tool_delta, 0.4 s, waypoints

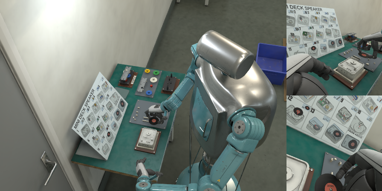R -24 1496 1124, -8 99 -11, -82 0 57, 32, tips 15 14 111, 16 79 111, 7 44 66. L -39 1428 786, 53 67 52, 70 0 -71, 96, tips 15 12 123, 21 -106 124, 4 -106 125. Base. Camera 2367, -4 75 66, 100 6 0

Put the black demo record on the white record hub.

R572484499497497526498t501502500i500499500m500499501 L500500500501500499500 B500500500
